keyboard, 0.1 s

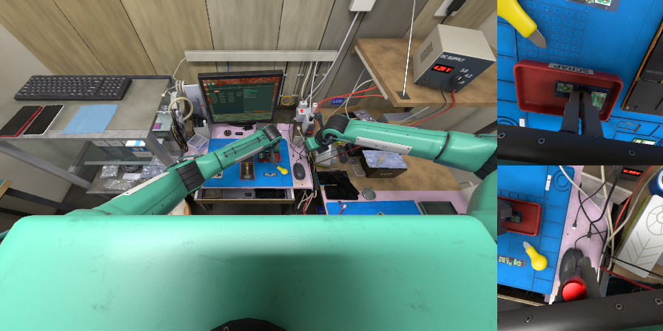R 274 628 437, -10 97 24, 93 0 37, 6. L 88 743 491, -2 98 19, -100 -2 -2, 4. Base. Head 0 60. Camera 765, 0 87 50, 100 0 0

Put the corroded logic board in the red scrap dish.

R> x6 L> x4
